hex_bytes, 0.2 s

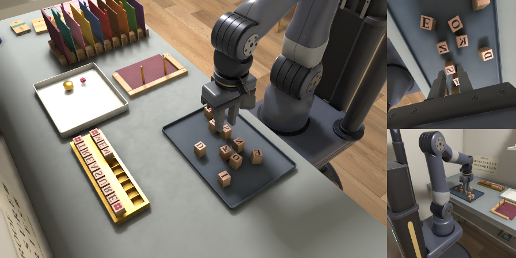R 76 540 516, 0 100 0, -83 0 -56, 26. Base. Camera 1390, 0 74 68, 100 0 0

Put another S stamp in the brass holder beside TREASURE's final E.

8117F27FB800800800C34800800800
